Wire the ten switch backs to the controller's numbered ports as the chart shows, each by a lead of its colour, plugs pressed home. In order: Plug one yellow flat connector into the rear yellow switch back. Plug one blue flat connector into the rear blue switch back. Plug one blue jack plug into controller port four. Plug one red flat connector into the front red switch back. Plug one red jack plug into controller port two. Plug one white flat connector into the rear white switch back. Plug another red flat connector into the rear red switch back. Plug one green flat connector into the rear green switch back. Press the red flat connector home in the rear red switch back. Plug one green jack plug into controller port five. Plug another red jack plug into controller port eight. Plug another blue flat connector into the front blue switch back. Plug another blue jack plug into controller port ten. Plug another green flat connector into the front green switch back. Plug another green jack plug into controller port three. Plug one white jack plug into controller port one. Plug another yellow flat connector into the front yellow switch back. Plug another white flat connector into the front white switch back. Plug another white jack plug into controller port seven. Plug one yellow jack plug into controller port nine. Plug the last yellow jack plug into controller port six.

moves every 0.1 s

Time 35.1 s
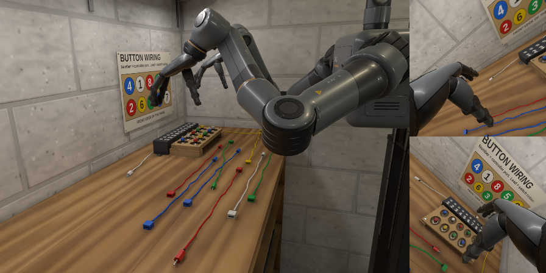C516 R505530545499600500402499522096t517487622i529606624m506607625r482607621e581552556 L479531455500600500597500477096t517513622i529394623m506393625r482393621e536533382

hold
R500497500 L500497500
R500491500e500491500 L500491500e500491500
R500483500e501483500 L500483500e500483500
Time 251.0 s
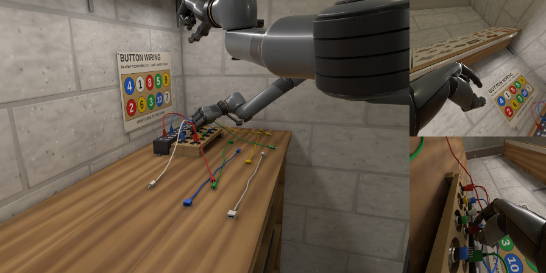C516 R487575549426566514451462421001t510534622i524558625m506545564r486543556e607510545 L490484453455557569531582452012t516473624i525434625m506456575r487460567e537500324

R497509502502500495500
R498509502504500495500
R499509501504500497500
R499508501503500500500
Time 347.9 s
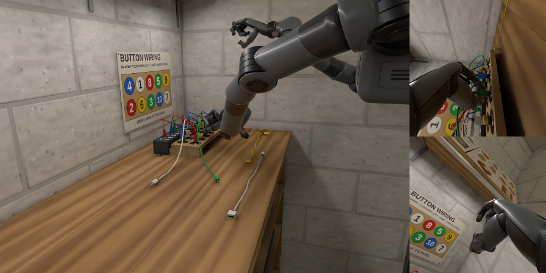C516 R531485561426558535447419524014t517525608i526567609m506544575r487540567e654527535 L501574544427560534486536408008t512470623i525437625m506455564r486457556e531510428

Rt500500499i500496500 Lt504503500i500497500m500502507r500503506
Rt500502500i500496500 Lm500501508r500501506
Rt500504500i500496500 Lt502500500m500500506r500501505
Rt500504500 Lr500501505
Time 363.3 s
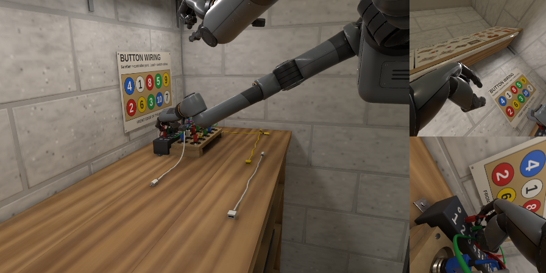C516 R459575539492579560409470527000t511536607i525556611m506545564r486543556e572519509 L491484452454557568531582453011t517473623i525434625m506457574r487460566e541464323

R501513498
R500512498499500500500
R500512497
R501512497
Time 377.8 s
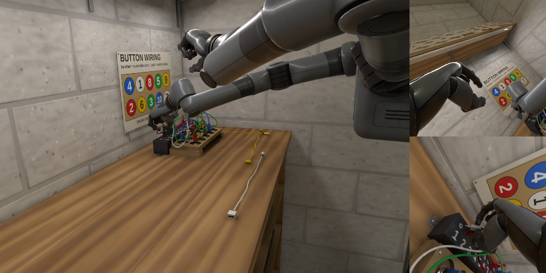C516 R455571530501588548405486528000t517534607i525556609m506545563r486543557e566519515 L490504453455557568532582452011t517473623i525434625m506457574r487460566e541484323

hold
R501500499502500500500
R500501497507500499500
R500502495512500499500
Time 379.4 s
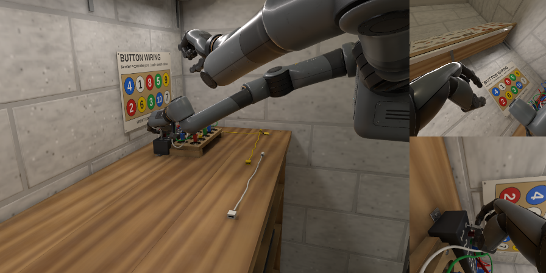C516 R454573529504566575405480522000t517534607i525556609m506545563r486543557e562523503 L490504452455557568532582452011t517473623i525434625m506457574r487460566e541484323

R501502496t502506498i500493496
R501502495t502507498i499492495
R500502494499500500500t502508497i499491494
R499502493497499500500t503509496i499490493
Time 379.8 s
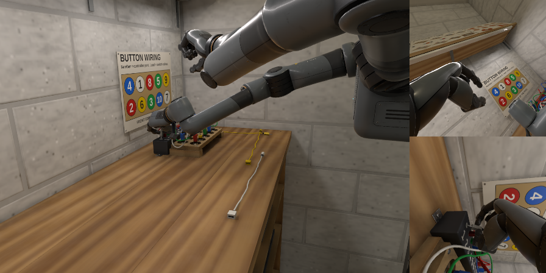C516 R454573528504567574405480523000t516534607i525556609m506545563r486543557e562524503 L491504453455557568531582452011t517473623i525434625m506457574r487460566e541484323

R499502492490499500500t504511495i499488492
R499501493484500501500t504512495i499487492
R499501494484499501500t505514494i499486491
R499501495486499501500t505515492
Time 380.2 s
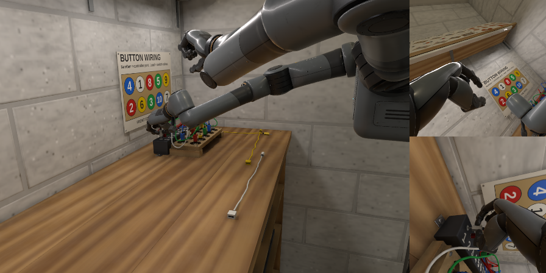C516 R454574526503577564405483526000t514534608i525556609m506545563r486543557e563522507 L490504453455557568531582452011t517473623i525434625m506457574r487460566e541484323

R499501495486500501500i499485491
R499501494487500501500
R500501494492499501500 L500499498
R500501494
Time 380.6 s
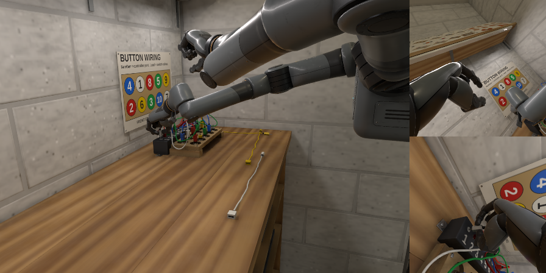C516 R454574526502587549405486529000t512535608i525556610m506545563r486543557e565522511 L490504453455557568532582452011t517473623i525434625m506457574r487460566e541484323

L500500499
R500501495
Re501496502
hold
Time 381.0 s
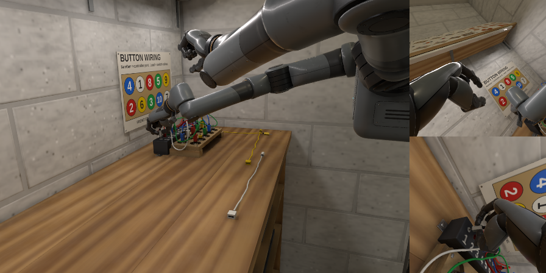C516 R454574526501587548405486528000t512535608i525556610m506545563r486543557e565521511 L490504453455557568532582452011t517473623i525434625m506457574r487460566e541484323

hold
R501502496503500501500
R501503496508500503500
R501504497508500503500
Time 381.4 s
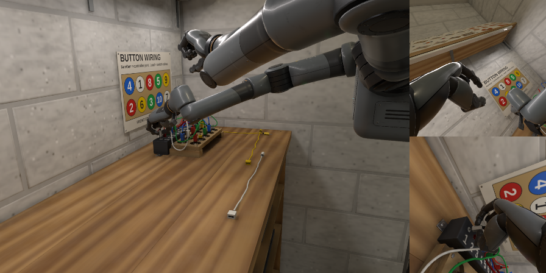C516 R454574525499584553406482527000t512535608i525556610m506545563r486543557e565521511 L490504453455557568532582452011t517473623i525434625m506457574r487460566e541484323

R501506498506499502500
R500507498503499501500
R500508498
R500507499500500500500
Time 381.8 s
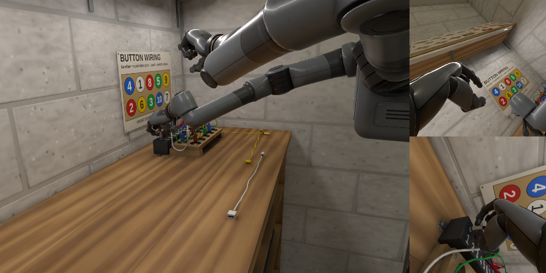C516 R454575525497581558406478526000t512535608i525556610m506545563r486543557e565523510 L491504452454557568531582453011t517473623i525434625m506457574r487460566e541484323

hold
hold
R500508498
R501510498499500500500
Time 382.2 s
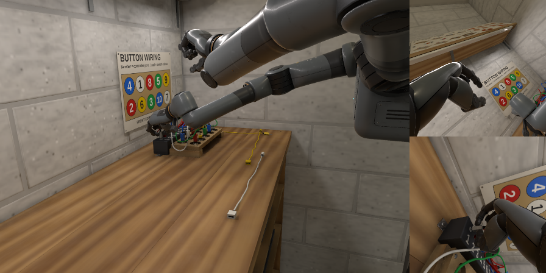C516 R454575525497581559406478526000t512535608i525556610m506545563r486543557e565523510 L491504452454557568531582453011t517473623i525434625m506457574r487460566e541484323

R501511498
R501512499
R500513499500500500500
R499512499
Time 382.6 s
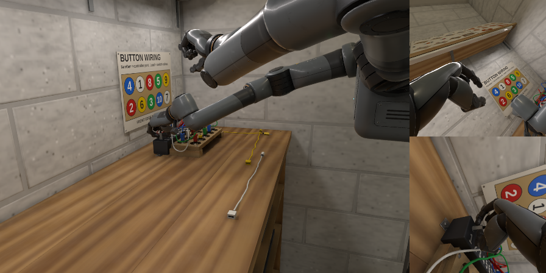C516 R454577525496581559406477526000t512535607i525556610m506545563r486543557e565524510 L491504452454557568531582453011t517473623i525434625m506457574r487460566e541484323

R500511498
hold
R501511499
hold
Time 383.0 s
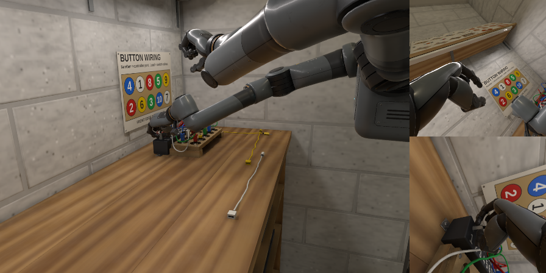C516 R454577525496580559406476526000t512535607i525556610m506545563r486543557e565524510 L491504452454557568531582453011t517473623i525434625m506457574r487460566e541484323

R501508499
R500504499
R500501499
R500498499499499499500
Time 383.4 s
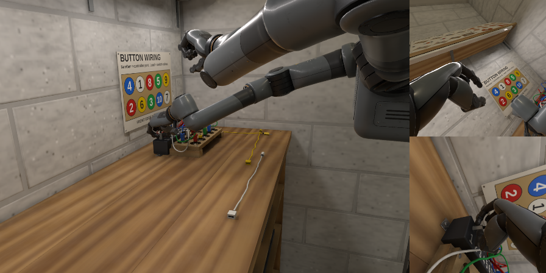C516 R454577525496581559406477526000t512535607i525556610m506545563r486543557e565524510 L490504452455557568532582452011t517473623i525434625m506457574r487460566e541484323

hold
Rt507513494i499486491
Rt506509496i499490494r500500499
Rt506510495i499489493
hold
Rt505503501i500497499m500500503r500499503
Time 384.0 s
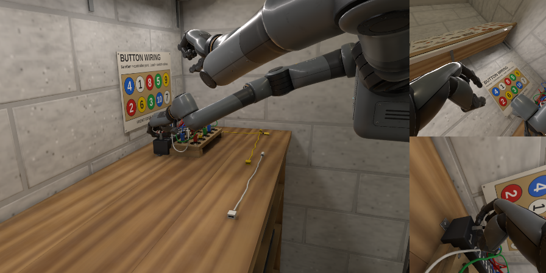C516 R454577525496581559406478525000t512535608i525556610m506545563r486543556e565524511 L490504452455557568532582452011t517473623i525434625m506457574r487460566e541484323

Rt504488508i501513506m500500506r500499505
Rt503476510i502528510m500499510r500497507
Rt501476508i502528508r500499506
Rt502483504i502518503m500500506r500499507 L500500501
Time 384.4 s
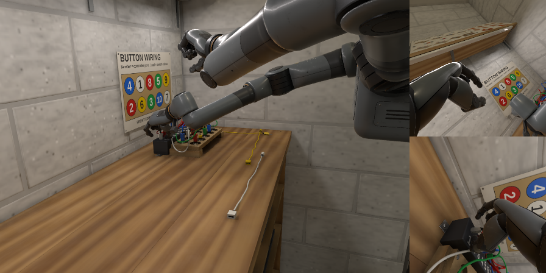C516 R453575524496581559406477525027t515519617i527583620m506544573r487541564e565523510 L490504452454557568532582453011t517473623i525434625m506457574r487460566e541484323

Rt502481503
Rt502480502r500500502
Rt503479501
R503507504500501499500t503479500 L500500502
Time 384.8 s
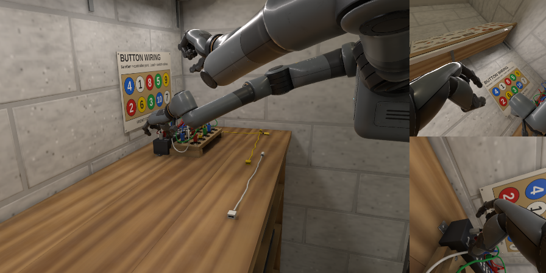C516 R453574524496581559406477525038t516511618i527586620m506544575r487540567e565523510 L490504452454557568532582453011t517473623i525434625m506457574r487460566e541484323

Rt503480500
R503507503t503482500
R504506502t503483500
R504502501t504484499
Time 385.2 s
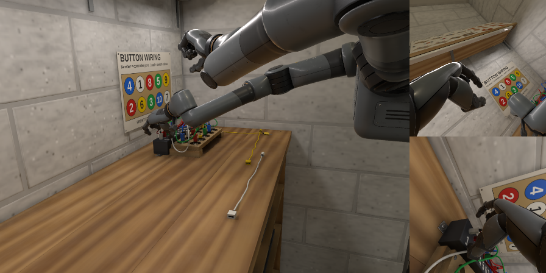C516 R453574523497581559406478525044t516505619i527586620m506544575r487541567e565522510 L490504452454557568532582453011t517473623i525434625m506457574r487460566e541484323

R503498498t504486499 L500500501
R501491495t501500499 L500500500
R500485492t498509500 L500500499
R501482491t497512500
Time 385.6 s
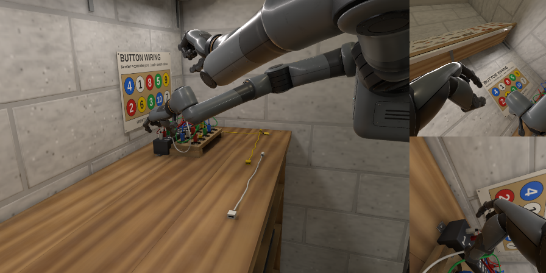C516 R454571522497581558406478526052t519497619i527586620m506544575r487541567e565521511 L490504453455557568531582452011t517473623i525434625m506457574r487460566e541484323

R500481491t498509500 L500500499
R499480493
R500480494 L500500500
R501483496e500488504
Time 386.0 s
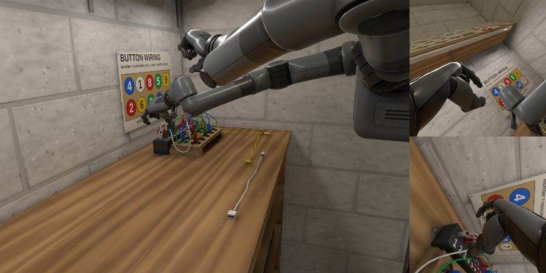C516 R454561518497581558406478526043t517506619i527586620m506544575r487541567e565518512 L490504452455557568532582452011t517473623i525434625m506457574r487460566e541484323

R501485496e500490503
R501489498 L501500501
R500494499 L500500501
R500497500
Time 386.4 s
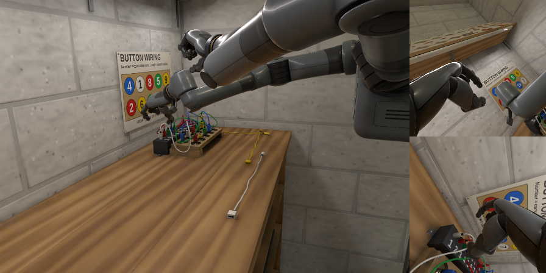C516 R454557517497581559406478526043t517506619i527586620m506544575r487541567e564515513 L490504452455557568532582452011t517473623i525434625m506457574r487460566e541484323

hold
hold
R500499500 L501499500
R500495500e500495500 L501495500e500496500
R500488500e500487500 L500488500e500488500
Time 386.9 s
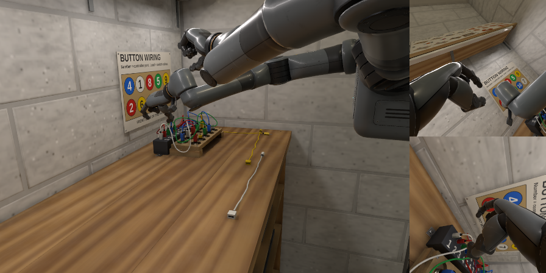C516 R454556517497581559406478526043t517506619i527586620m506544575r487541567e564514513 L490502452455557568531582452011t517473623i525434625m506457574r487460566e541483323

R500480500e500481501 L500481500e500481500
R501475500e500479501 L501475500e501479500
R501475500e500479501 L501475500e501479499
R500479500e500480500 L500479500e500480500
